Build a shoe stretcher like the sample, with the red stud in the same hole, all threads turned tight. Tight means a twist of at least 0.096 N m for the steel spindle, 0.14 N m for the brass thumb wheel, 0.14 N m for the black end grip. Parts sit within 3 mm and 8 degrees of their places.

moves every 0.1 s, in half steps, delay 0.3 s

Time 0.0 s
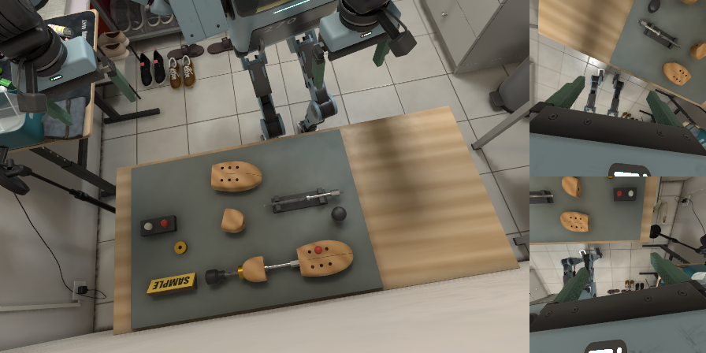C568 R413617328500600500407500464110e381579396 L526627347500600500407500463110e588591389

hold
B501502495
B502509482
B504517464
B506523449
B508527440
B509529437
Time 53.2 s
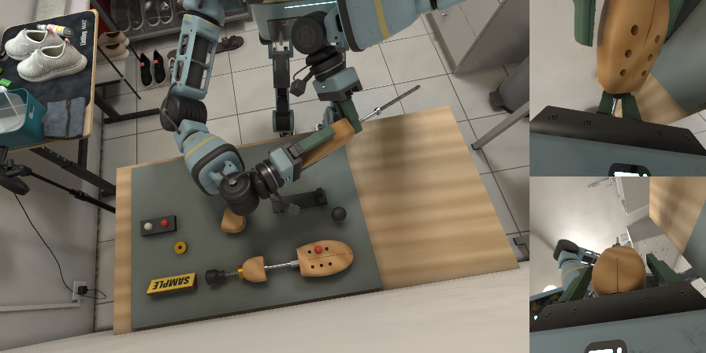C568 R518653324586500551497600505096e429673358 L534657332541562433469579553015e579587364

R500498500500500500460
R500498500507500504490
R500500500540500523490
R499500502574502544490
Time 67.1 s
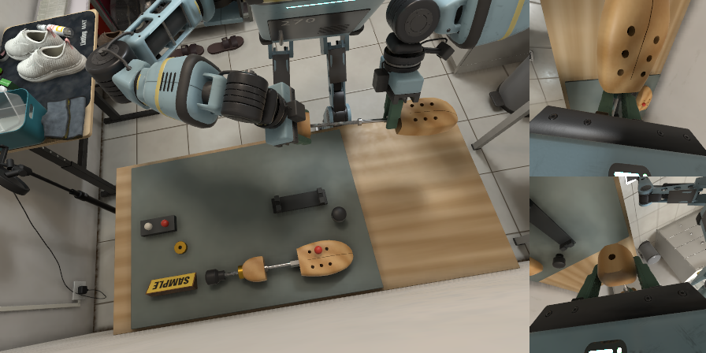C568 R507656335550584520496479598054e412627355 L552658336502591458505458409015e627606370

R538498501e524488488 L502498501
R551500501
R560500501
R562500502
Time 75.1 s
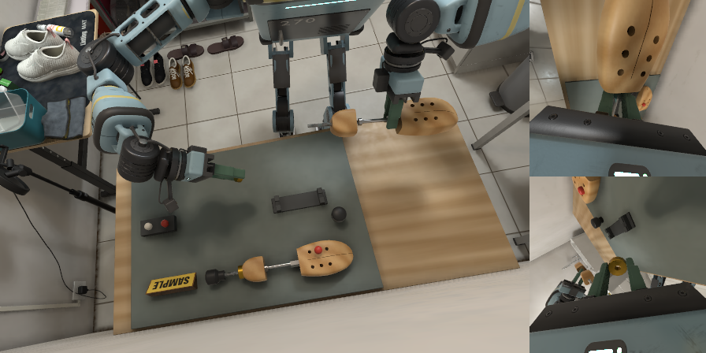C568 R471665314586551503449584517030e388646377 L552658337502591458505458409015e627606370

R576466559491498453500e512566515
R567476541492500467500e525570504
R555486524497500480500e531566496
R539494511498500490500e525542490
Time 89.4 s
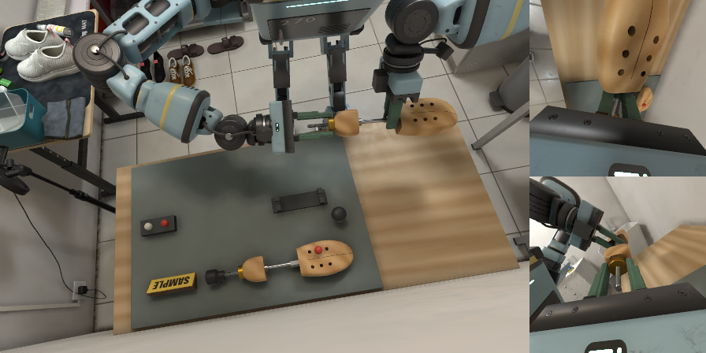C568 R521654334600501503503538408030e400628363 L552658337503591458504458409015e627606370

R498500499605502506500
R497500501567500505500
R497502501523500503500
R499502502504500502500
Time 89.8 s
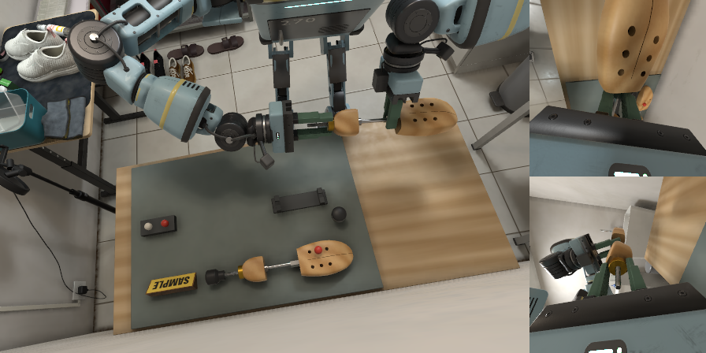C568 R521654334600501503500594466030e404619362 L552658337502591458504458409015e627606370

hold
R499502502499500502514
hold
hold
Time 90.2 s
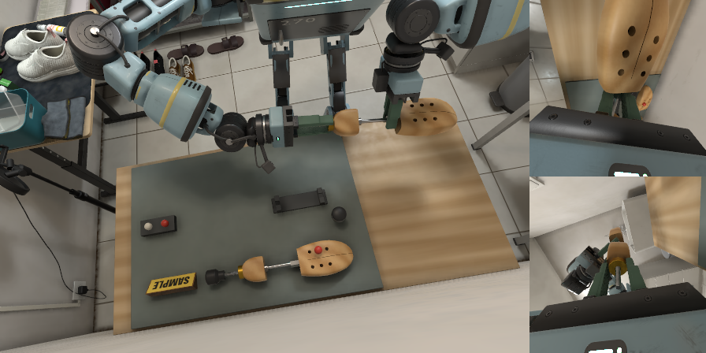C568 R521653334600501504499600507030e405616362 L552658337502591458504458409015e627606370

hold
R500500500494500499500
R502498501456498498500e487530503
R502500501414498497500
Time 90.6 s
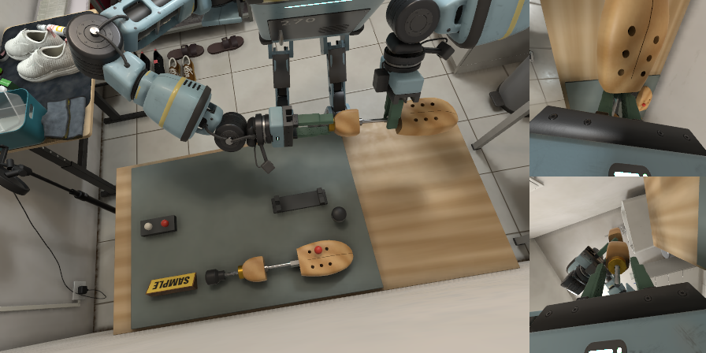C568 R520654334600502504498600507044e405616362 L552658336502591458505458409015e627606370

R498500499395498494500
R500498500391496494500
R500498500391498494500
R500500500391498494500
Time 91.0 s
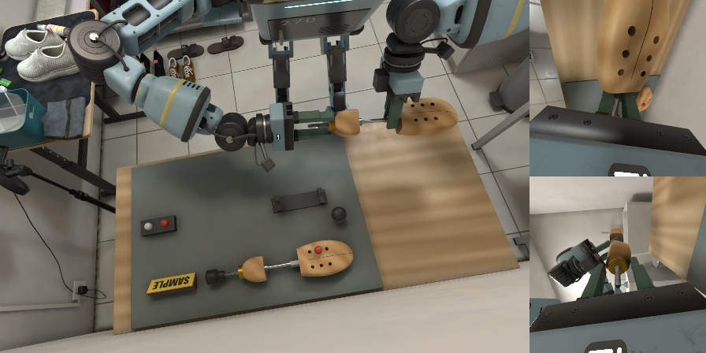C568 R521654334600502504499597474044e402621362 L552658336502591458505458409015e627606370

R499500502391498494500
R500500500391498494500e493530505
R500500500390498496500
R500500500390498496500
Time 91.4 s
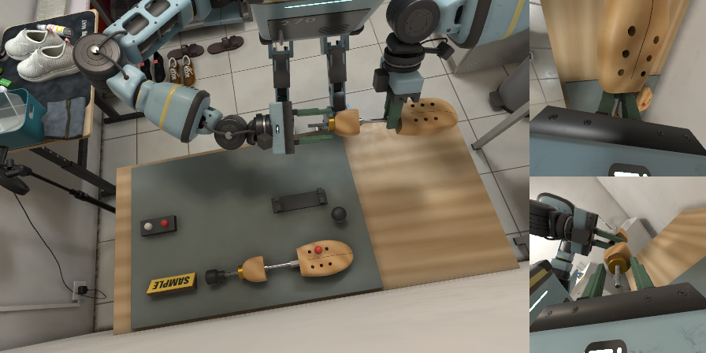C568 R520654334600502504502554416044e399630364 L552658336502591458505458409015e627606370

R501500503391496494500
R502500501391496494500
R500498500391498494500
R500498500391498494500
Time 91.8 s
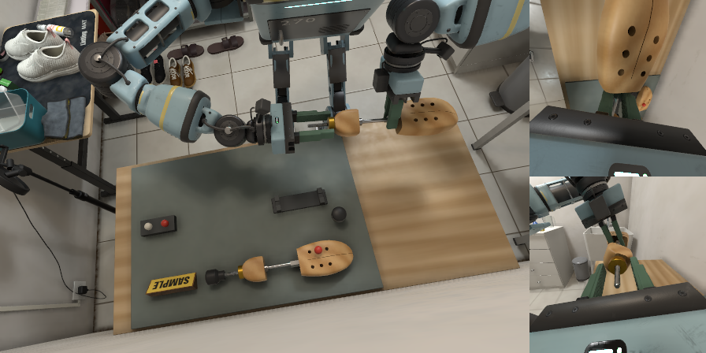C568 R520654334600502504504464407044e398637365 L552658337502591458505458409015e627606370

R500500500391498494500
R500500500391498494500
R500500500391498494500e501530507
R501500503393498495500
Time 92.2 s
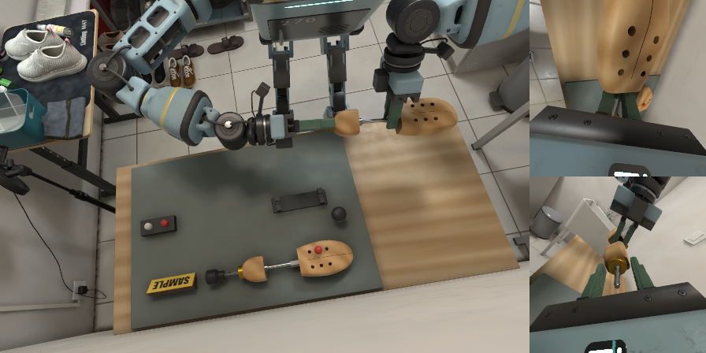C568 R520653334600502504503406465044e397645367 L552658337502591458505458409015e627606370

R501500503391498494500
R500500500391496494500
R500500500391496494500
R500500500391498494500
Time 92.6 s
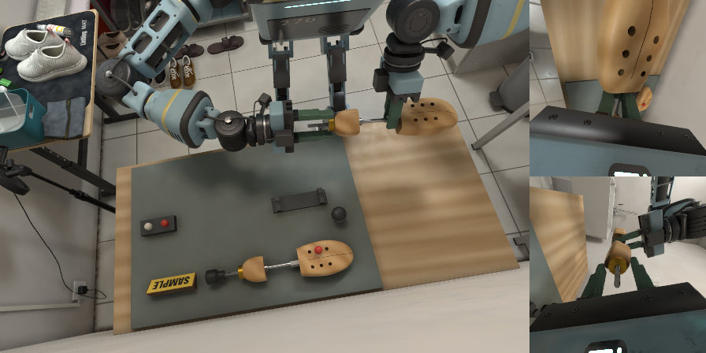C568 R520654334600502504501407536044e398653368 L552658336502591458505458409015e627606370

R500500500391498494500e508532506
R500498500390498496500
R500498500391498494500
R500500500391498494500
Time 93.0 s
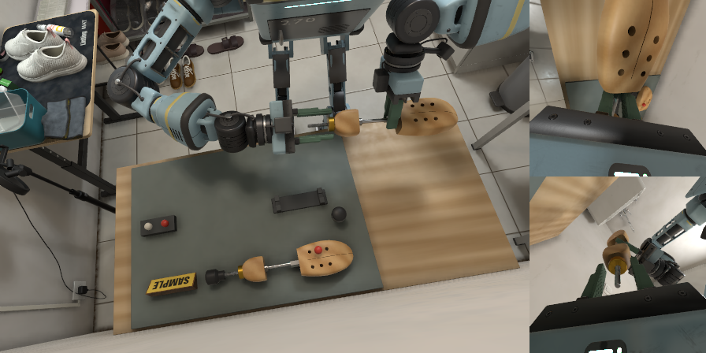C568 R520654334600502504497464593044e399662370 L552658336502591458505458409015e627606370

R500500500391498494500
R500498500390498496500e516532508
R502500501390498496500
R502500501395496494500
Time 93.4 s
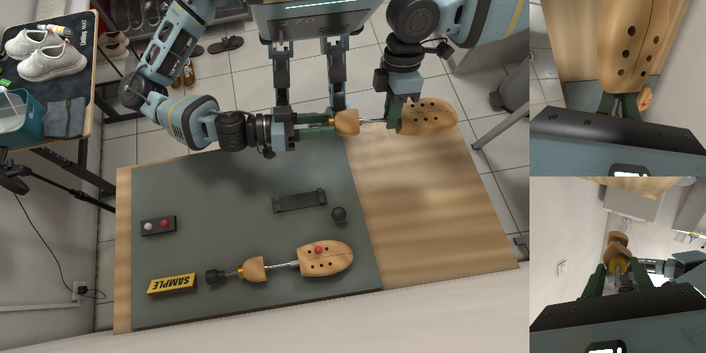C568 R520654334600502504496545589044e402670372 L552658337502591458505458409015e627606370

R500500500432498497500
R500500500476500499500
hold
R500500500
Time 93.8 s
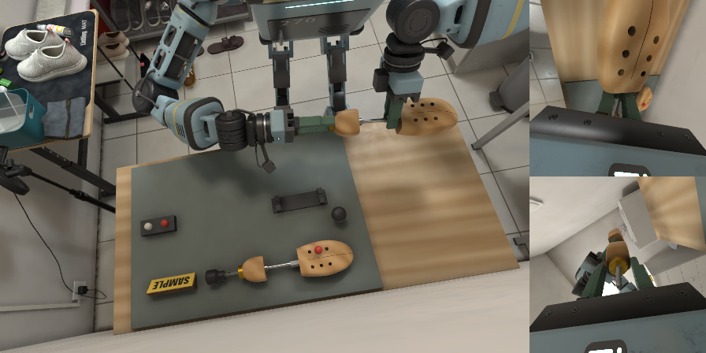C568 R520654335600502504498599517044e406678374 L552658337502591458505458409015e627606370

R500500500500500500460
R500500500500500500460
R500500500500500500460
R500498500500500500469
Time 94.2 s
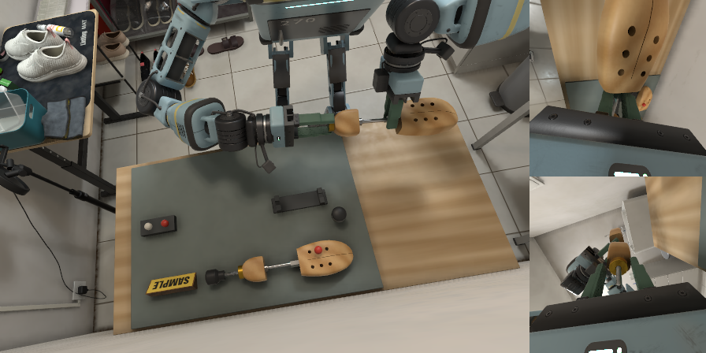C568 R520654334600502504498600506044e407679375 L552658337502591458505458409015e627606370

R500498500506500501500
R500500500542502501500e488480496
R499500502586502503500
R499500502606502504500
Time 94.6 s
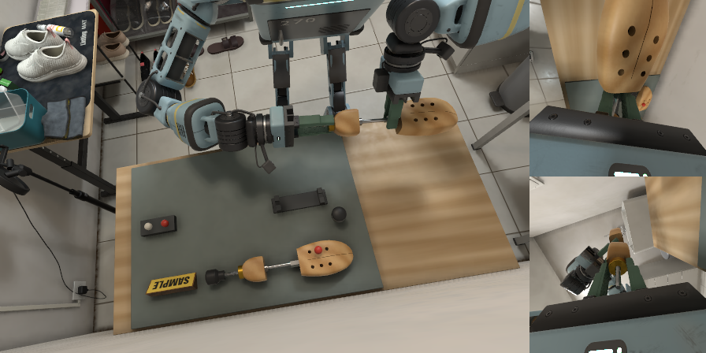C568 R520654334600502504498600506030e407679375 L552658336502591458505458409015e627606371

R500500500609502506500
R502498501612502505500e481458488
R500498500609504506500
R499500502609504506500
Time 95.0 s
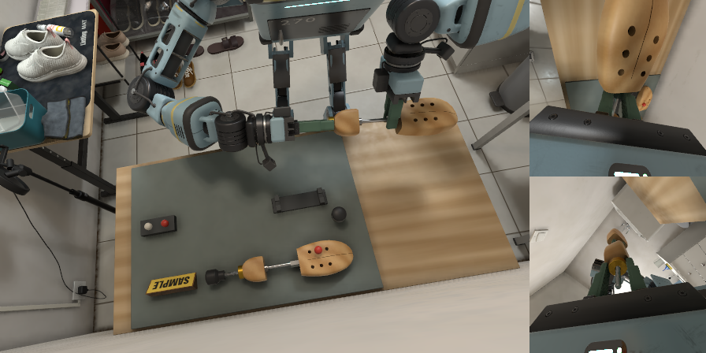C568 R520654334600502504496577564030e404674373 L552658337502591458505458409015e627606370

R500500500610502504500
R500500500609502506500
R500500500609504506500e488456489
R500500500609504506500
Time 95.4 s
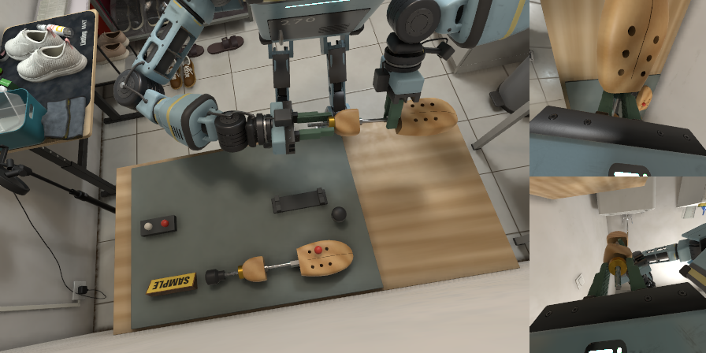C568 R520654335600502504496503600030e400665371 L552658337502591458505458409015e627606371

R500500500609502506500
R500500500608502508500
R500500500608502508500
R500500500608502508500
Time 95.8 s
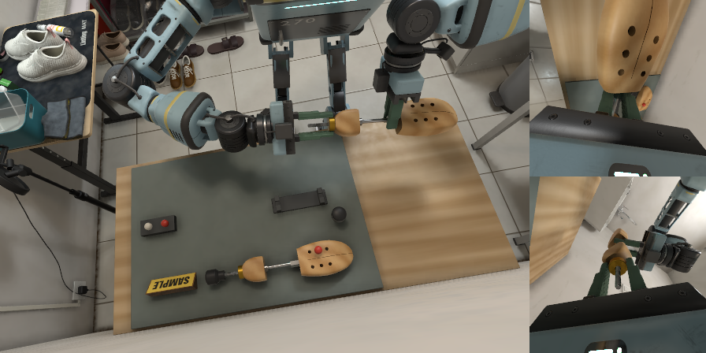C568 R521653335600501504498427569030e398657369 L552658336502591458505458409015e627606371

R500502500608504508500
R500502500608504508500e496458494
R500502500608502508500
R500500500608502508500
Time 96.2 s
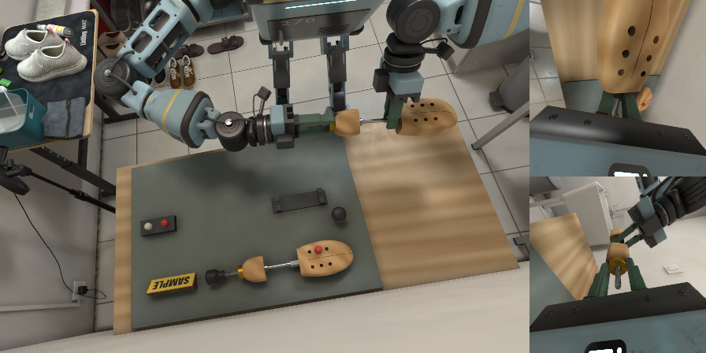C568 R521653334600501504501400493030e398650367 L552658336502591458505458409015e627606371

R499502502608502508500
R499502502609502506500
R499502502611500507500e504454493
R499500502608500508500
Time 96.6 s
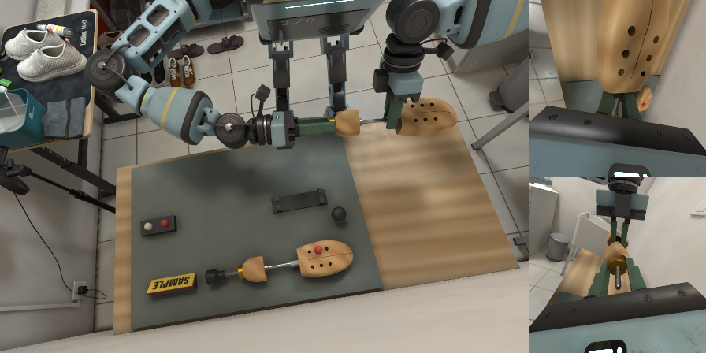C568 R521653334600501503503439421030e398643366 L552658336502591458505458409015e627606370

R499500502608500508500
R499502502609502506500
R499500502609502506500
R497500501609500506500
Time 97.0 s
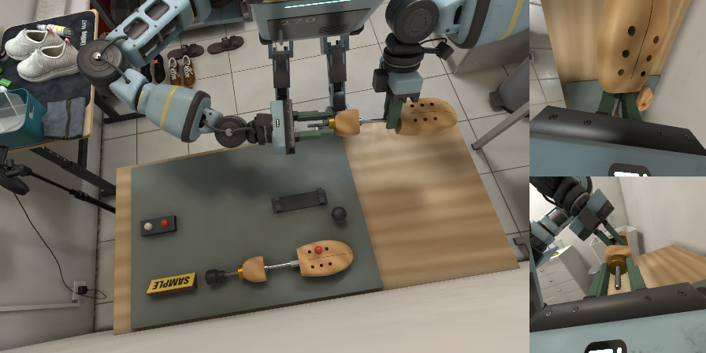C568 R521653334600501503503508400030e399634364 L552658337503591458505458409015e627606370

R500500500609500506500e517452493 Le502502501
R500502500609502506500
R499502502605502506500
R497500501567502505500
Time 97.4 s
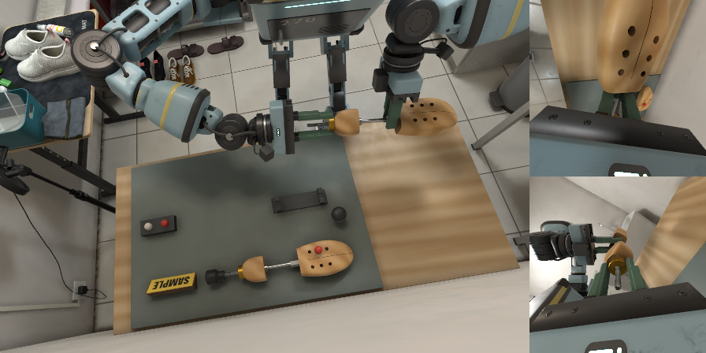C568 R521653335600501504501579439030e401626363 L552658337502591458504458409015e627606370

R497500501525500504500
hold
hold
R499502502497500501514
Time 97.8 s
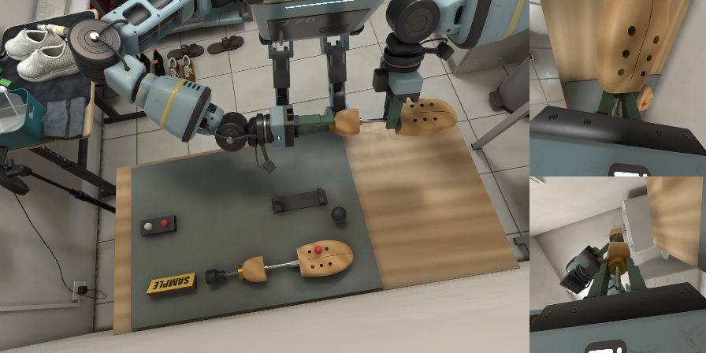C568 R521653335600501504499600504030e404619362 L552658337502591458504458409015e627606370

hold
hold
hold
R500500500496500500500
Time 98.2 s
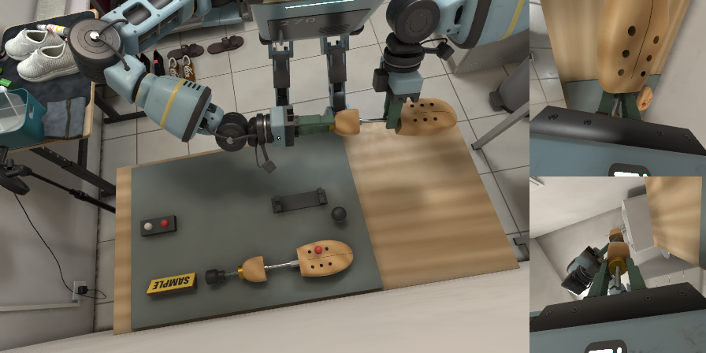C568 R521654335600501504499600507037e404619362 L552658337502591458504458409015e627606370

R500500500458498499500
R500500500414498497500e489524503
R500498500395498494500
R502498501389496493500
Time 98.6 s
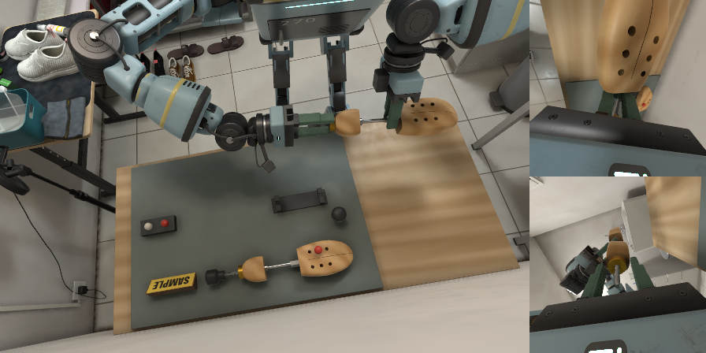C568 R521654335600502504498600501044e404619362 L552658336502591458505458409015e627606370

R500500500391496494500
R500500500391498494500
R500500500391498494500
R499500502391498494500
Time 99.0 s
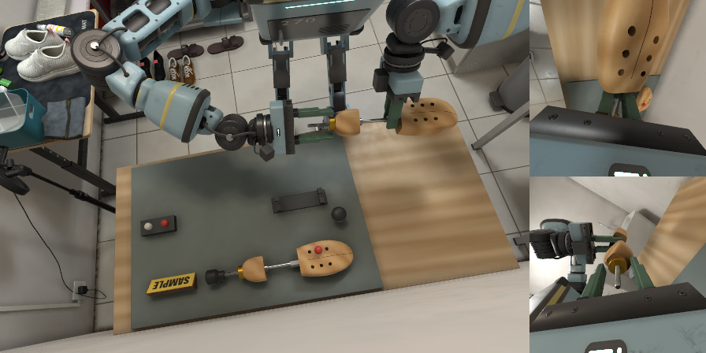C568 R521653335600502504501578437044e401626363 L552658337502591458505458409015e627606370

R500500500388498495500e492532507
R500500500391498494500
R502498501393498495500
R500500500391498494500
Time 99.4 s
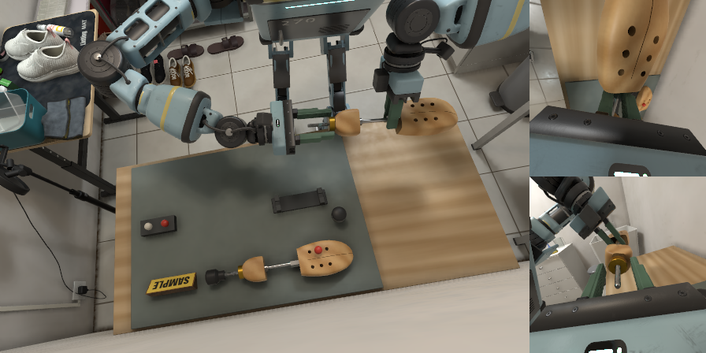C568 R521654335600502504504505400044e399635364 L552658337502591458505458409015e627606370

R499500502391498494500
R500500500391498494500e500526504
R502498501391498494500
R502500501391498494500
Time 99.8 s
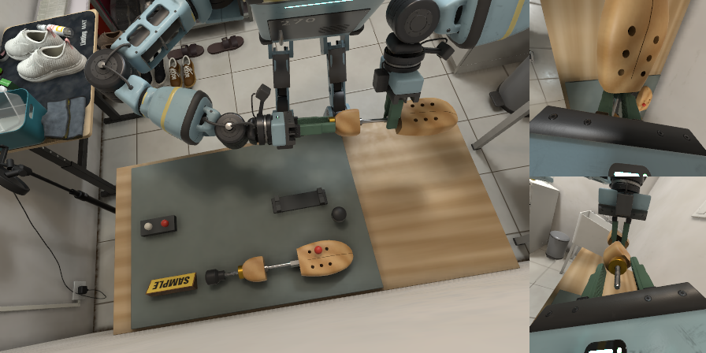C568 R521654334600502504504422438044e398642366 L552658337502591458505458409015e627606370

R499500502391498494500
R500500500393498495500
R500500500393498495500
R500500500390498496500
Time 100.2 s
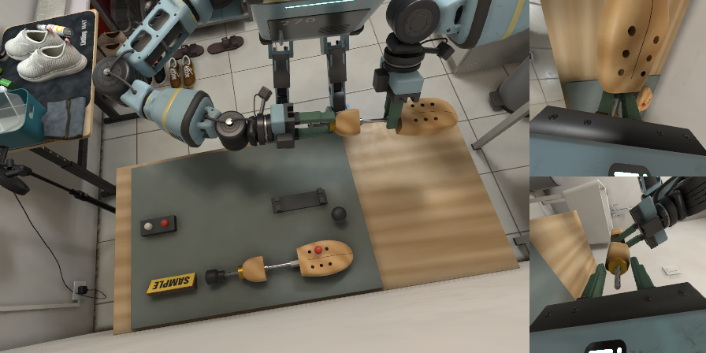C568 R521654335600502504501401516044e398649367 L552658337502591458505458409015e627606370

R500500500390496496500
R502500501391496494500
R500500500391498494500e509536509
R500498500391498494500
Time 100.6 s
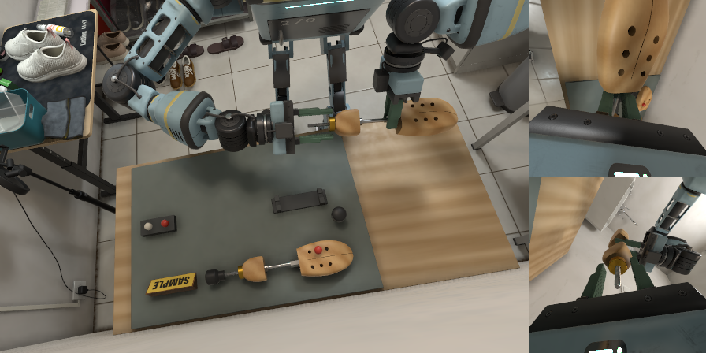C568 R521654334600502503499437578044e398657369 L552658336502591458505458409015e627606370

R500498500391498494500
R500500500391498494500e513536509
R500500500393498495500
R502500501393496495500
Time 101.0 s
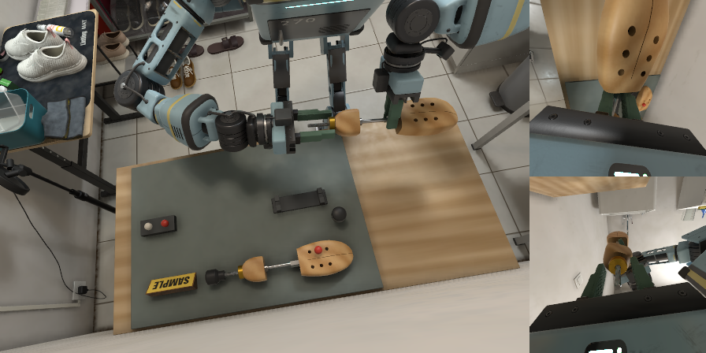C568 R521653334600502504496516599044e401665371 L552658336502591458505458409015e627606370

R502500501390496496500
R500500500394498496500e518530509
R499498502432500497500
R500498500474500498500
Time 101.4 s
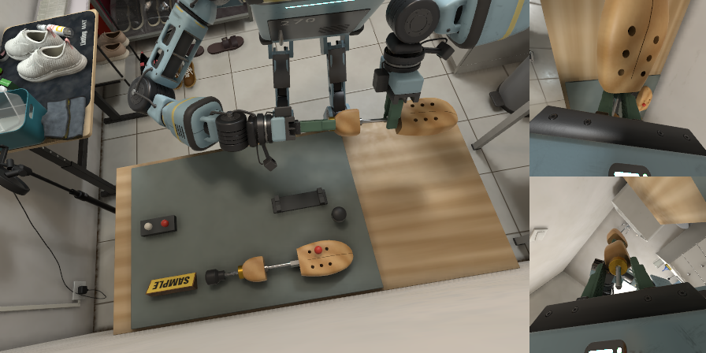C568 R521654335600502504496589546044e404674373 L552658337502591458505458409015e627606370

R500500500
hold
R499500502502500501496
hold
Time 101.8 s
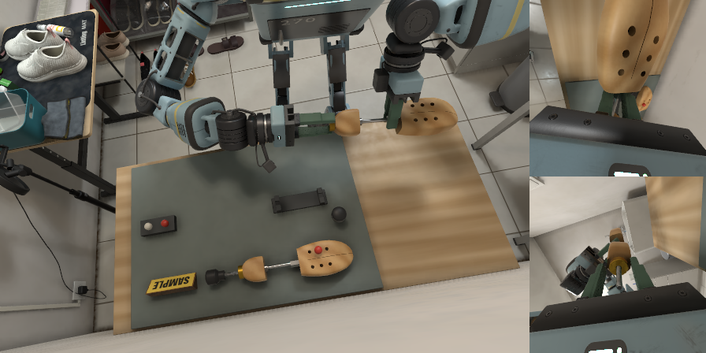C568 R521653334600502504498600505044e407678374 L552658337502591458505458409015e627606370

R500500500500500500496
R500500500500500500496
R500500500500500500496
R500500500500500500496
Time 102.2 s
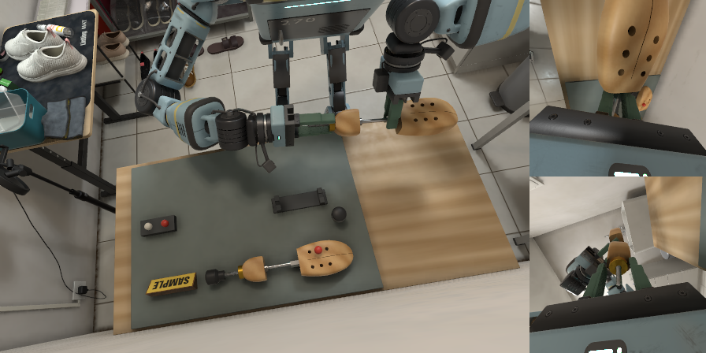C568 R521654335600502504498600506038e407678374 L552658337502591458505458409015e627606370

R500500500500500500496
R500500500501500498496
hold
R500498500500500500500
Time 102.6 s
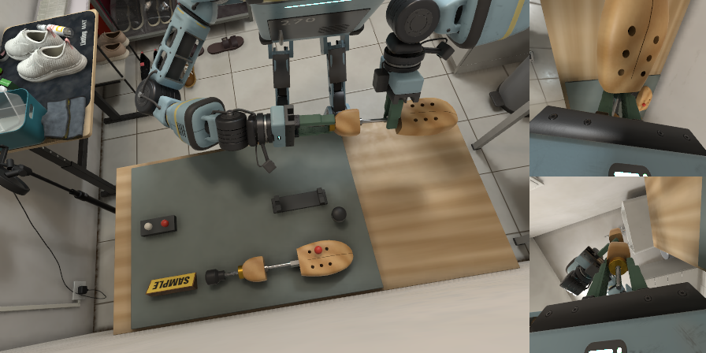C568 R521654335600502504498600506031e407678374 L552658336502591458505458409015e627606370

R500498500504500500496
R499500502539500502500
R499500502581502503500
R500500500601502504500e480464490
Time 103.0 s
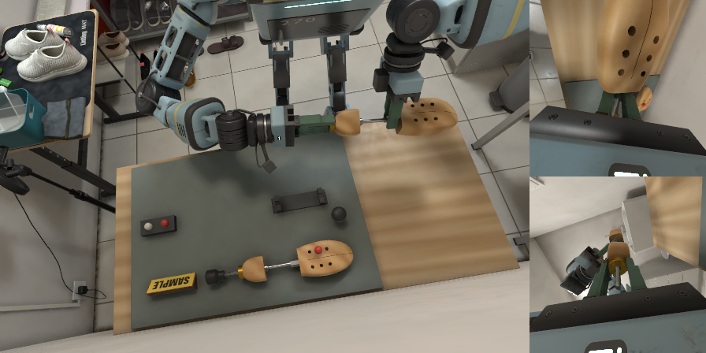C568 R521654334600502504498600506031e407678374 L552658336502591458505458409015e627606370

R502500501606502504500
R500500500605502506500
R499498502605502506500
R499500502606502504500
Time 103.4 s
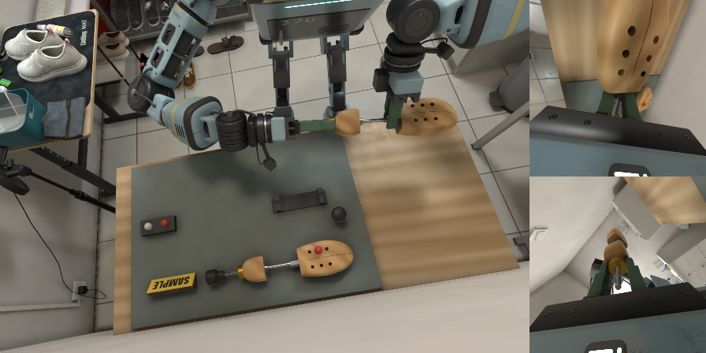C568 R521654335600502504496578562031e404674373 L552658337502591458505458409015e627606370

R501500503606502504500e485460490
R500500500605502506500
R500498500605502506500
R500500500605502506500
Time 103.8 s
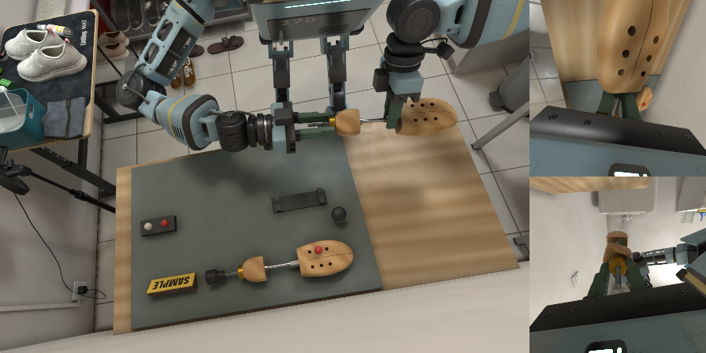C568 R521654335600501504496510599031e401667371 L552658337502591458505458409015e627606370

R500500500605502506500
R500500500605502506500
R499500502605502506500
R499500502605502506500
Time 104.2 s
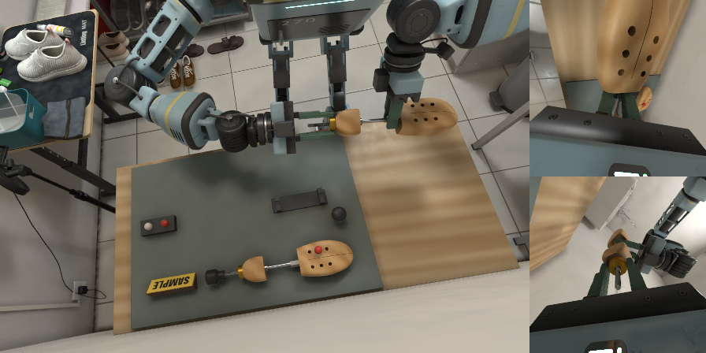C568 R521654335600501504497443582031e399658369 L552658336502591458505458409015e627606370

R500500500605502506500e498456490
R500500500604502508500
R500502500604502508500
R499502502605502506500
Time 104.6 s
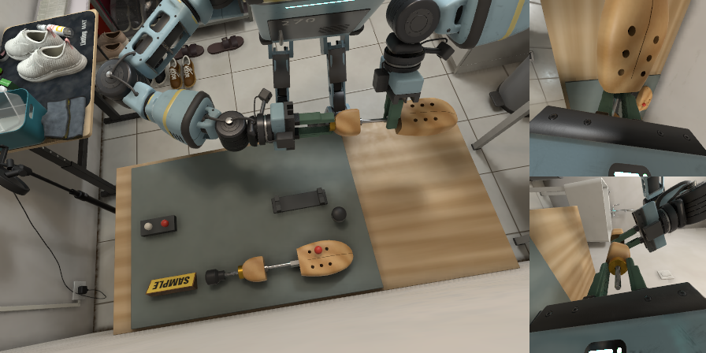C568 R521653335600501504500401516031e398652368 L552658337502591458505458409015e627606370

R499502502605502506500
R499500502604502508500
R500500500604500508500
R500500500605500506500
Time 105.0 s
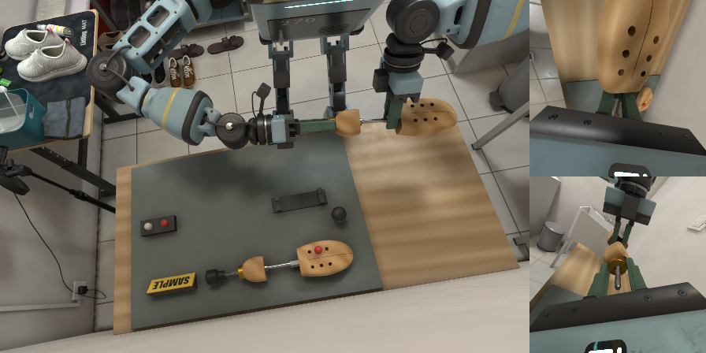C568 R521654335600501503503426433031e398644366 L552658337502591458505458409015e627606370

R499502502605502506500
R499502502605502506500
R499500502603500505500
R499500502603500505500e513454491
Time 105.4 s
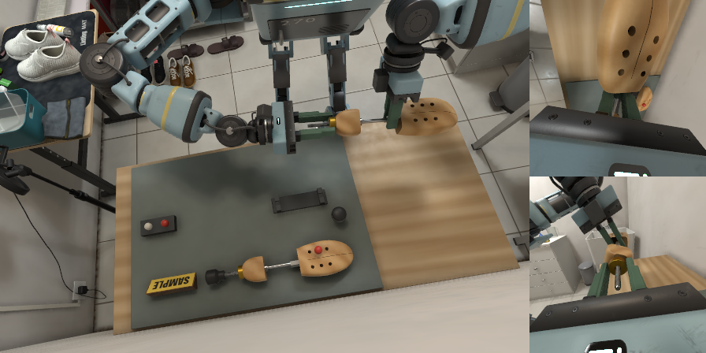C568 R521653334600501503503498400031e398637365 L552658337503591458505458409015e627606370

R499500502605502506500
R499500502605502506500
R499502502605500506500
R498502499605502506500
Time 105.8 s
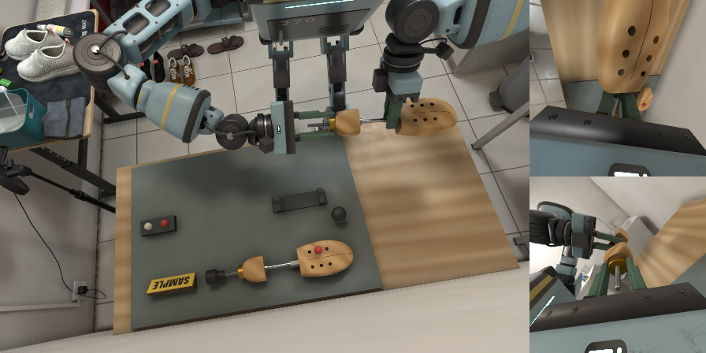C568 R521653335600501503502570428031e400628363 L552658337502591458504458409015e627606370

R498500499600502506500
R497500501565502504500
R499500502526500502500
R498500499506500501500
